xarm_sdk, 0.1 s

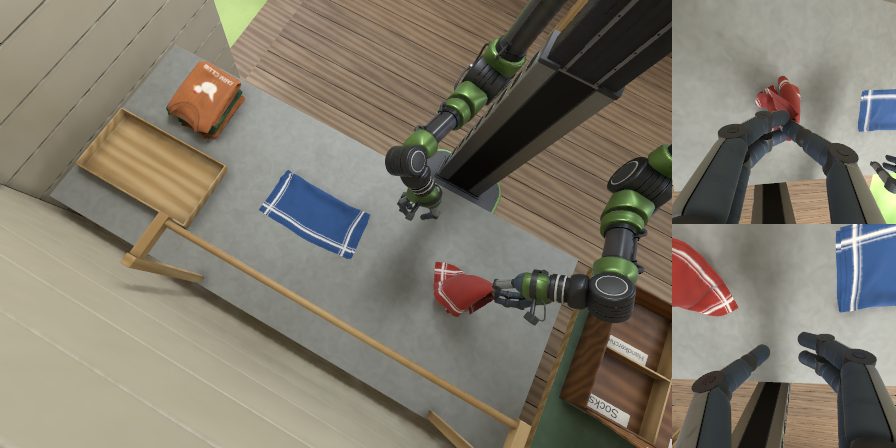R 491 -213 207, 8 14 -99, 2 -99 -14, 30, tips 0 -24 146, 12 23 146, -12 23 147. L 610 60 291, 21 -15 -96, -2 -99 15, 0, tips 0 7 144, 12 -3 146, -12 -2 146. Base. Camera 867 -321 1157, -23 -8 -97, -50 87 5
right.set_servo_cartesian([490.5, -213.3, 206.7, -171.9, -4.7, 0.2])
right.set_gripper_position(205)
right.move_thumb(0.0, -24.2, 145.7)
right.move_index(11.5, 23.4, 146.5)
right.move_middle(-11.5, 23.2, 146.5)
left.set_servo_cartesian([609.8, 60.3, 290.8, 170.9, -12.3, 1.0])
left.set_gripper_position(0)
left.move_thumb(0.0, 7.0, 143.9)
left.move_index(11.5, -2.7, 145.6)
left.move_middle(-11.5, -1.9, 146.5)
base.move(0.0, 0.0, 0.0)

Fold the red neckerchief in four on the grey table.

right.set_servo_cartesian([490.5, -209.8, 202.9, -172.3, -4.4, 0.2])
right.move_thumb(0.0, -24.0, 145.6)
right.move_index(11.5, 23.6, 146.7)
right.move_middle(-11.5, 23.9, 146.4)
left.set_servo_cartesian([609.7, 72.4, 279.0, 170.2, -11.9, 1.2])
left.move_thumb(0.0, -15.6, 130.6)
left.move_index(11.5, 14.9, 136.1)
left.move_middle(-11.5, 16.7, 135.3)
base.move(0.0, -0.1, 0.0)
